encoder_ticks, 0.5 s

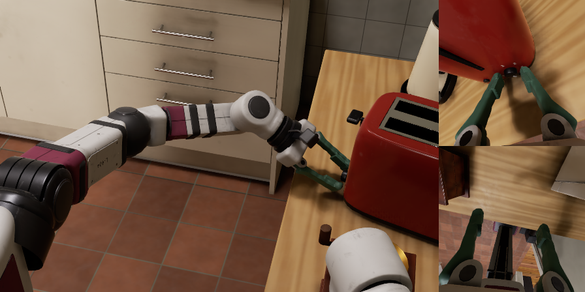R joints 111 -1 4 -156 107 -154, 523 61 207, 0 0 -100, 0 -100 0, 100. L joints 1 70 53 -57 40 -86, 477 609 36, 83 -1 -55, -23 -92 -32, 33. Torso joints 680. Camera 485 -380 934, -18 74 -65, 97 25 1
3308,2035,2092,271,3262,295,100,2064,2848,2648,1395,2504,1066,33,680

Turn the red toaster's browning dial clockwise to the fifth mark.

3314,2035,2078,272,3255,292,100,2193,2828,2455,1377,2720,1120,33,680
